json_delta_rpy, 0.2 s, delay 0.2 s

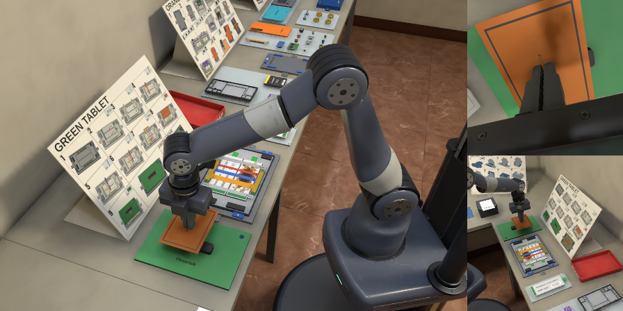R 528 -41 847, -1 0 -100, -86 50 0, 2. Camera 540 626 1673, -13 -72 -68, -98 18 0

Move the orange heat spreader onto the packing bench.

{"arm": {"position": {"x": 30.1, "y": 38.1, "z": -0.5}, "grip": 0.00}}
